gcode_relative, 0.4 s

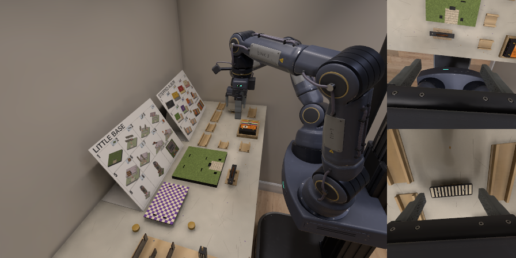R 456 -496 55, 0 0 -100, -100 3 0, 98. L 376 42 311, 0 0 -100, 0 -100 0, 110. Camera 311 746 667, 29 -80 -53, -95 -30 -7

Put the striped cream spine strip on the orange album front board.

T1 G91 G1 X-0.4 Y0.5 Z-0.6
